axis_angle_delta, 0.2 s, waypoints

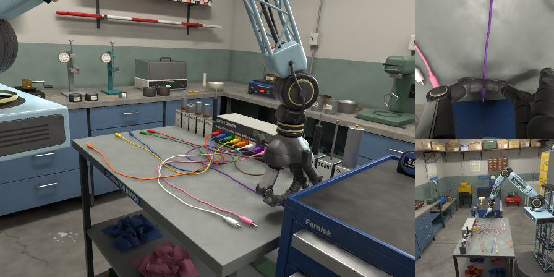R 561 -382 872, 2 0 -100, 96 -28 2, 0, tips 0 -14 158, 30 118 163, 0 8 160, -30 119 162. Base. Camera -106 -686 1242, 74 61 -29, 65 -76 6

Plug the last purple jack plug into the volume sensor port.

position: 0.0 0.0 0.7; thumb: 0.0 0.4 -0.2; index: 0.0 -0.8 0.6; middle: 0.0 -0.7 -0.4; ring: 0.0 -0.8 0.6
base: 0.0 0.0 0.0
